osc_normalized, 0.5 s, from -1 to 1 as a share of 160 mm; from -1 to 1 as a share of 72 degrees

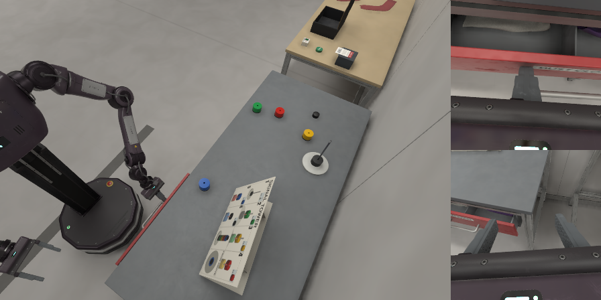R 436 -239 990, 78 24 -58, 29 -96 0, 85. L 519 213 713, 59 -1 -80, -2 -100 0, 0. Base. Camera 1002 -29 1937, -26 47 -85, 85 52 3

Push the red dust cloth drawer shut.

[0.000, 0.000, 0.000, 0.000, 0.000, 0.000, -0.54, 0.112, 0.001, -0.002, 0.000, 0.000, 0.000, 1.00, 0.000, 0.000, 0.000]
